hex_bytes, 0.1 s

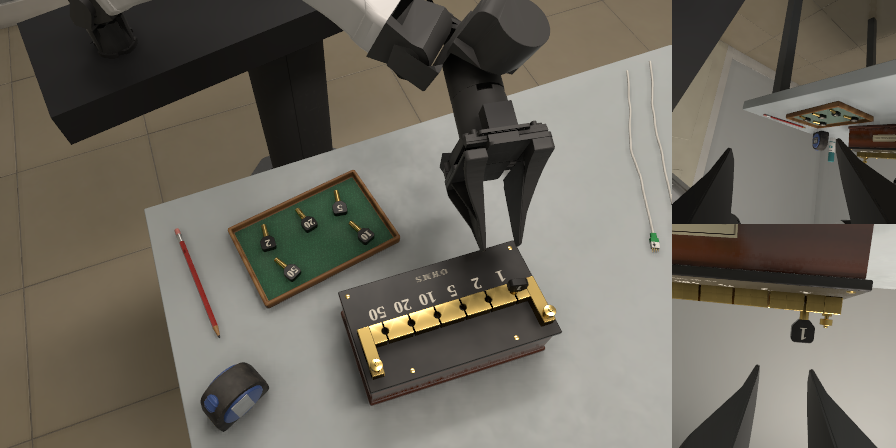R 148 516 275, 14 23 -96, 99 0 14, 36. L 33 494 741, -44 60 -66, 89 22 -40, 75. Camera 648, -4 87 50, 100 5 0

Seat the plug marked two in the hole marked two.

7C672E7767D48BB81285B800800800800800800000
